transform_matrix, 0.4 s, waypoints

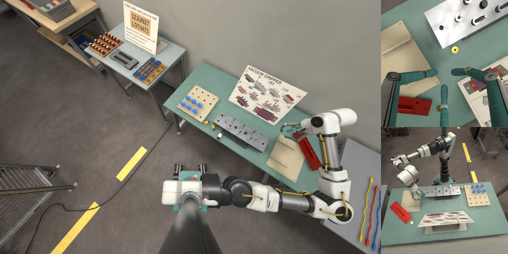R 368 -612 177, 11 5 -99, 99 -4 11, 33, tips 0 -23 199, 20 11 199, -20 11 199. Base. Camera 100 -11 954, 36 1 -93, 1 -100 -1
matrix: 0.035 0.993 0.111 0.368 0.998 -0.041 0.048 -0.612 0.052 0.109 -0.993 0.177; gripper: 0.033; thumb: 0.000 -0.023 0.199; index: 0.020 0.011 0.199; middle: -0.020 0.011 0.199
base: 0.000 0.000 0.000

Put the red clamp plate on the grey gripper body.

matrix: 0.470 0.854 0.223 0.349 0.863 -0.498 0.086 -0.730 0.184 0.152 -0.971 0.151; index: 0.019 0.011 0.199
